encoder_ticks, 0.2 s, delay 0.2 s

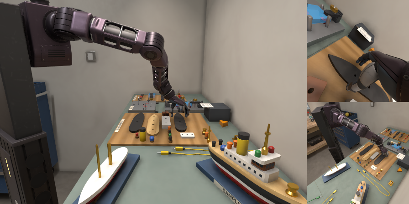R joints 72 51 -117 79 37 -58 119, 514 -382 35, 1 -2 -100, 56 -83 2, 63, tips 13 1 105, 20 77 105, 5 77 105, -8 33 54, -18 33 50. Torso joints 806. Base. Camera -312 -830 357, 77 58 -26, 60 -80 -1
2865,2628,722,2950,2474,1388,3396,63,13,1,105,20,77,105,5,77,105,-8,33,54,-18,33,50,806,0,0,2048

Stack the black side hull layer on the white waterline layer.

2870,2633,724,2959,2476,1382,3393,64,13,1,105,20,77,105,5,77,105,-8,34,55,-18,33,50,806,0,0,2048
